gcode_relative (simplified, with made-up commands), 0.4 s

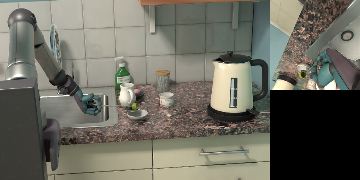R 524 -272 263, -7 -99 -13, 3 13 -99, 0, tips 19 37 106, 20 50 108, 7 45 62, -10 43 56, -22 42 50. Camera -1260 -211 920, 94 -11 -31, -13 -99 -3

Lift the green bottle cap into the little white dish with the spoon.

G91 G1 X-0.3 Y-6.1 Z3.2 A6.7 B0.6 C0.0 S0.4
